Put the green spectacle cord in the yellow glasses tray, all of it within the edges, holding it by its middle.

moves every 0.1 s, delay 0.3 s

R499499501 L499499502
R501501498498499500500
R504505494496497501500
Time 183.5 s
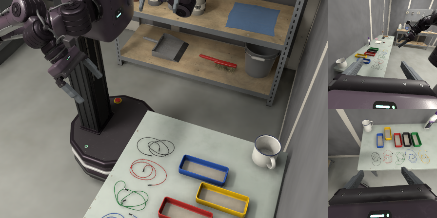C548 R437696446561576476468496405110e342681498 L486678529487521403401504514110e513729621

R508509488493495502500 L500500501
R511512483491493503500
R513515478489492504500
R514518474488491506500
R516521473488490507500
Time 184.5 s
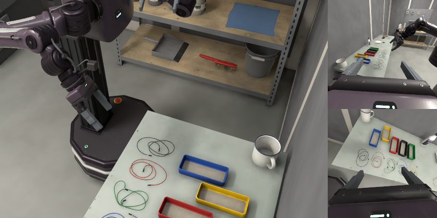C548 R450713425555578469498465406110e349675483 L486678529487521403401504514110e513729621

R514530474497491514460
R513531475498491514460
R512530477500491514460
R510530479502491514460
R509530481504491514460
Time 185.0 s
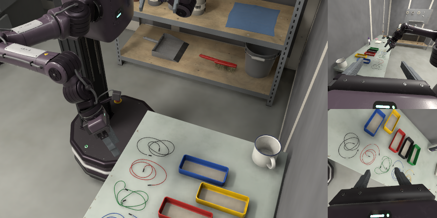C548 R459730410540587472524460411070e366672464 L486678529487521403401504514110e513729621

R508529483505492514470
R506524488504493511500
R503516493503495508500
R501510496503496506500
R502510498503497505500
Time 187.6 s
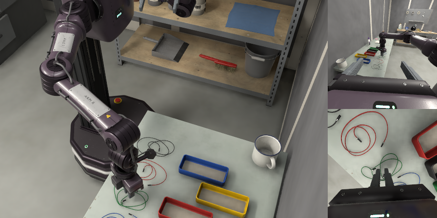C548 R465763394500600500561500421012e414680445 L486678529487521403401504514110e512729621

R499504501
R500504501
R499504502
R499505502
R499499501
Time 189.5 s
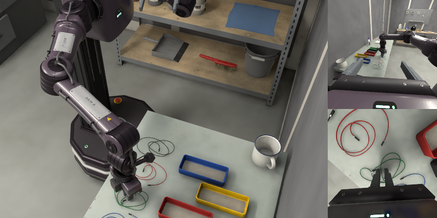C548 R464766394500600500560500420005e414680445 L486678529487521403401504514110e512729621

R500495500499501499500e499495501
R500487500497502499500e492492500
R499477502493503497500e478493502
R498469502488506495500
R499462502486507493500
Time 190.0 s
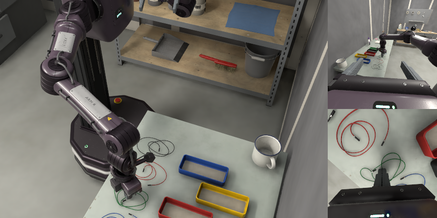C548 R465765394500600499559499419000e412678445 L486679528487521403401504514110e512729621

R500459502486507493500
R500458501485508493500
R500458500485508492500
R499462501486507492500
R499469501487506492500
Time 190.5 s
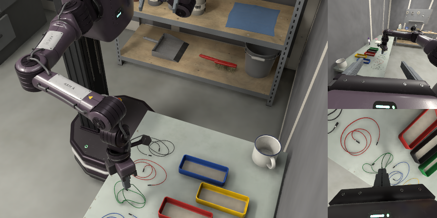C548 R464747394510596476548474416000e393679448 L486678529487521403401504514110e512729621

R500477501488506492500
R500484501490505493500
R499491501494503496500
hold
hold
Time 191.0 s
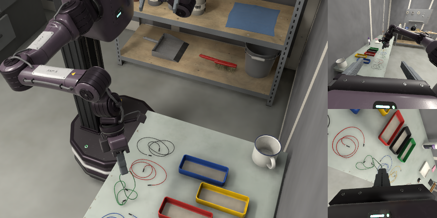C548 R464730394520585451531447421000e382683452 L486678529487521403401504514110e512729621

hold
R500499502
hold
hold
hold
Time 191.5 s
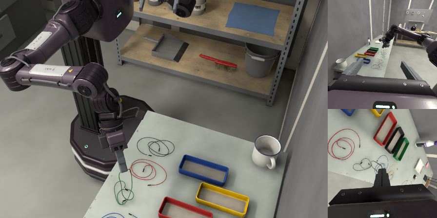C548 R464729394521583448528444422000e381684453 L486678529487521403401504514110e512729621

hold
hold
hold
hold
hold
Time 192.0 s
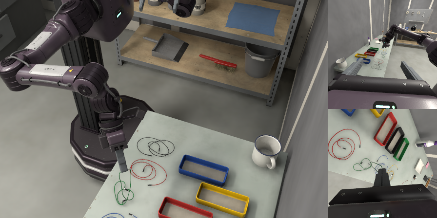C548 R464729394521583448529444422000e381684453 L486678529487521403401504514110e512729621

hold
hold
hold
hold
hold
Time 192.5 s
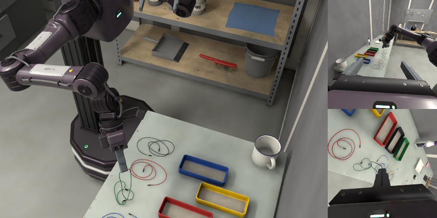C548 R464729394521583448529444422000e381684453 L486678529487521403401504514110e512729621

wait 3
R499497501 L499498502
R499492501e501494499 L499493502e500494499
R500485502e501486499 L499486501e499487500
R500479502e501480499 L499479502e500480499
R499475502e502478499 L500475502e503475498
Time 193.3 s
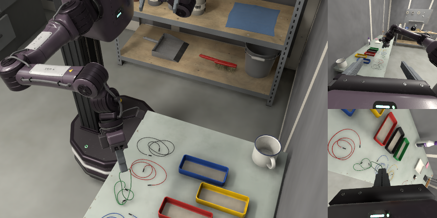C548 R464728394521583448529444422000e381683453 L486678529487521403401504514110e513728621

R499473501e502478499 L500473502e504474497
R499476501e502479499 L499477501e501478499
R500478501e501478499 L499478501e500479499
R500479502e501478499 L499479502e500480500
R499479502e501479499 L499479502e499481500
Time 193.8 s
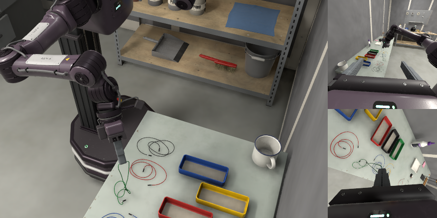C548 R464716394521583448529444422000e382672453 L486665529487521403401504514110e514715620

R499479502e501479500 L499479502e499481500
R499479501e501479499 L499480502e499481500
R499479501e501480499 L500480502e499481500
R500479501e501479499 L500480502e499481500
R500482502e501479500 L499482502e497484501
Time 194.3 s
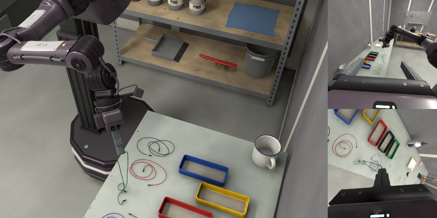C548 R464704394521583448529444422000e382660453 L486654529487521403401504514110e514704620

R499488502e500483500 L499489502e494490502
Le495497501
L499499501
hold
hold
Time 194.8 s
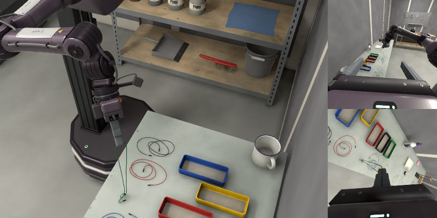C548 R464696394521583448529444422000e381651453 L486646529487521403401504514110e512697621

hold
R500498502
hold
hold
hold
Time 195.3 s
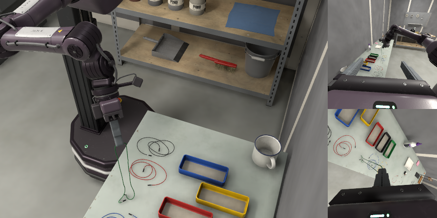C548 R464696394521583448529444422000e381651453 L486646528487521403401504514110e512697621

hold
R501492502498501497500
R504483502496503493500
R509469501497505489500
R513458501500507486500
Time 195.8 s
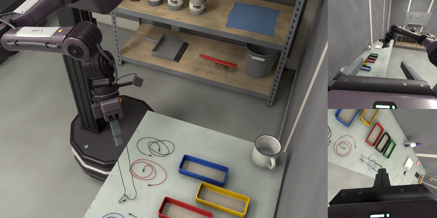C548 R465696394521583448528444422000e381652453 L486646528487521403401504514110e512697621

R519455502503508484500
R525457501504508484500
R530465501505508484500
R535474501507507484500
R540484500508507484500
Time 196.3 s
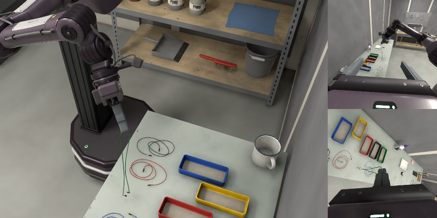C548 R472677394534576444504440420000e384649451 L486646529487521403401504514110e512697621

R544493500509508485500 L499499502
R547497501509508486500
R549498501510507486500e529486494
R547499501511507486500
R542497501510508487500
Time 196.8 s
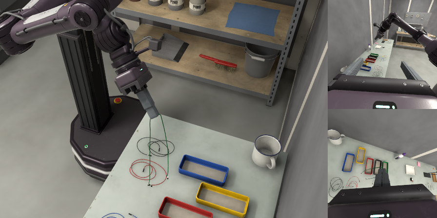C548 R494668394548572450476456413000e397643447 L486646529487521403401504514110e512697621

R537499502511508488500
R532499501511508488500
R527499501509508490500
R522498501508506493500
R517498502506504495500
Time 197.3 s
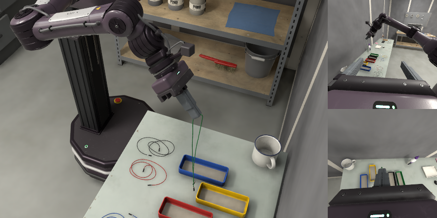C548 R519667395558570458455484412000e411638446 L486646529487521403401504514110e512697621

R512498502504503497500
R506498502
R503498502
R500499502500500500500
hold
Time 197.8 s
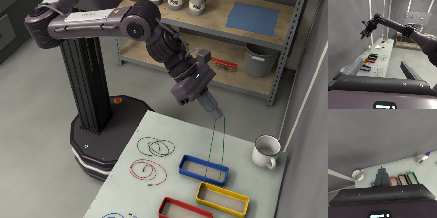C548 R529668395561569461446500416000e419637446 L486646529487521403401504514110e512697620

R499499501
hold
hold
hold
hold
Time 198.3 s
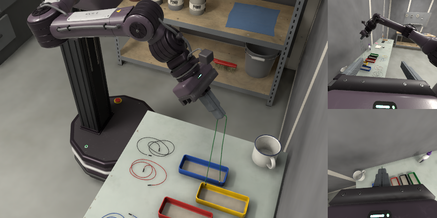C548 R529668395561569461446500416000e419637446 L486646529487521403401504514110e512697620

hold
hold
hold
hold
hold
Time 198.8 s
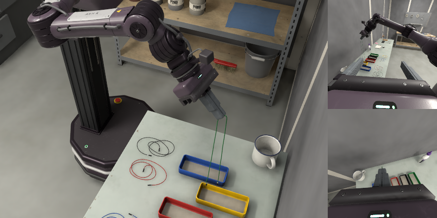C548 R530668395561569461446500416000e419637446 L486646529487521403401504514110e512697620

hold
hold
hold
hold
hold
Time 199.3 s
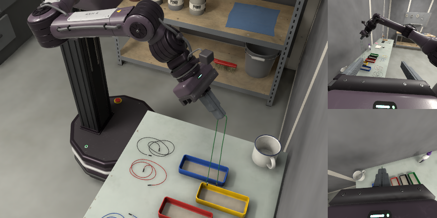C548 R530668395561569461446500416000e419637446 L486646529487521403401504514110e512697620

hold
hold
hold
hold
hold
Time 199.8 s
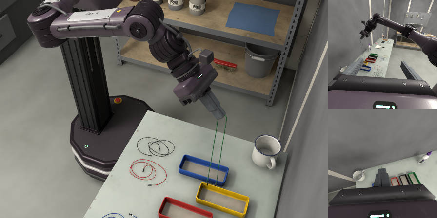C548 R530668395561569461446500416000e419637446 L486646529487521403401504514110e512697620

hold
hold
R499502502
R499507502
R499515501
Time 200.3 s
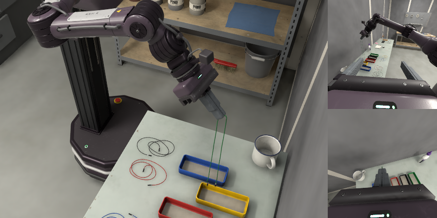C548 R530668395561569461446500416000e419637446 L486646529487521403401504514110e512697620

R499522500501501500500
R499528500
R500530500500500501500
R504532499
R511533497e514504500
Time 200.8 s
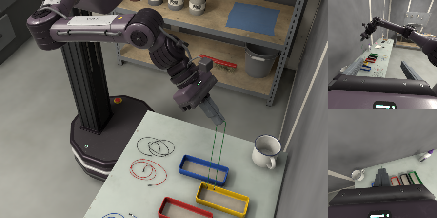C548 R529676394560570461445500416000e418640446 L486646529487521403401504514110e512697620

R519533494500500500500
R525532492501500500500
R527533492
R525532492500501501500
R516531495
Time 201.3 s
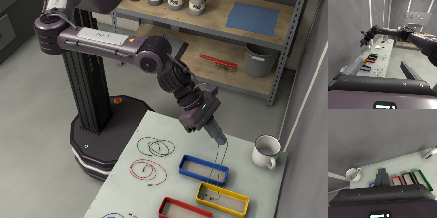C548 R536695391559571461445500416000e427643446 L486646529487521403401504514110e512697621

R506531500
R493531504500500500500
R483531508
R475532510501500500500
R471533512
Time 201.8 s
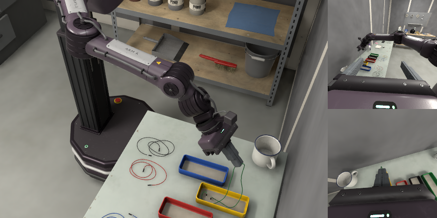C548 R545714388558572461445500417000e437650449 L486646529487521403401504514110e512697620

R473532512500500501500
R479532510500501501500
R490532506
R500533501
R512532497501500501500
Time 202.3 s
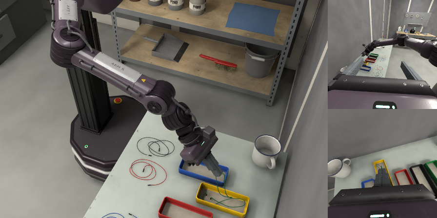C548 R532732393557573462444500417000e425655446 L486646528487521403401504514110e512697621

R520531494
R521527494
R517523495
R511517497
R505513499
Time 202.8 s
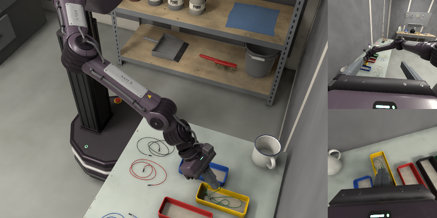C548 R537751392556574463444501417000e440666452 L486646528487521403401504514110e512697621

R501508500
R500504501
hold
R499499503500500501500
hold
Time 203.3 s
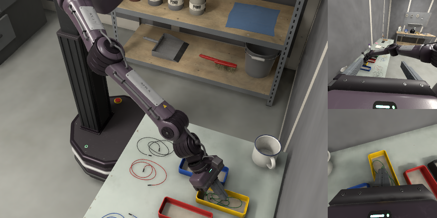C548 R541759390556574463444500417000e450673459 L486646529487521403401504514110e512697620

hold
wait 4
R498498502500500500516
hold
hold
hold
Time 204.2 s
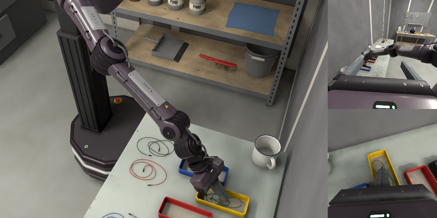C548 R542760389555575463444500417000e451673460 L486646529487521403401504514110e512697620

hold
hold
R498493503
R496485505
R492475506
